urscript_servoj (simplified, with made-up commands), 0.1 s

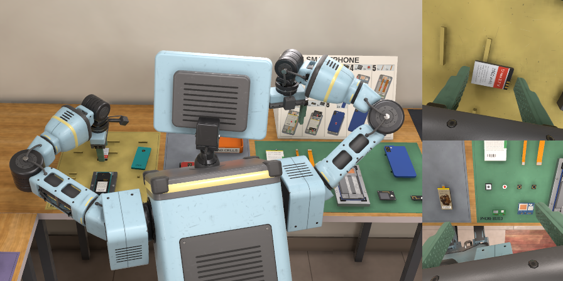R joints 30 127 49 118 -38 101 -128, 329 -281 244, 0 0 -100, 0 -100 0, 110. L joints 136 50 -90 100 91 -88 -54, 576 265 29, 17 -4 -98, -95 24 -18, 61. Torso joints 260. Base. Camera -1095 317 1370, 76 -20 -62, -24 -97 2
right: servoj([0.5198, 2.2188, 0.8587, 2.0522, -0.6577, 1.7636, -2.2329])
right: rq_move(0)
left: servoj([2.3668, 0.8741, -1.5629, 1.7419, 1.5931, -1.5435, -0.9486])
left: rq_move(113)
set_torso([0.260])
set_base([0.000, 0.000, 0.0000])

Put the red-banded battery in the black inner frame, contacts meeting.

left: servoj([2.3505, 0.8754, -1.5648, 1.7414, 1.5831, -1.5285, -0.9503])
set_base([0.000, 0.000, 0.0001])
